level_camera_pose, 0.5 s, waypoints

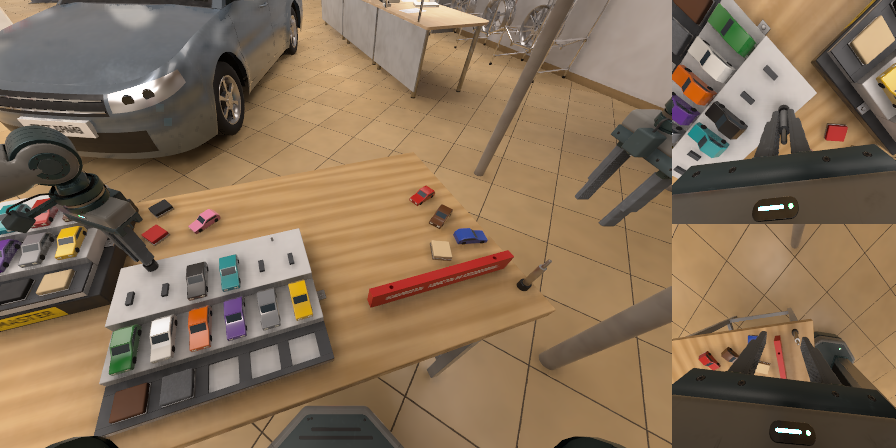R 517 362 371, -1 100 0, 1 0 -100, 64. L -432 480 335, 0 100 0, -95 0 32, 15. Base. Head 0 48. Camera 595, 0 74 67, 100 0 0
R629590343499600500501500400064 L392620334500600500405500532015 B500500500 E500500

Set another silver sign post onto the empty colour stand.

L392620334500600500412500548038 E499500
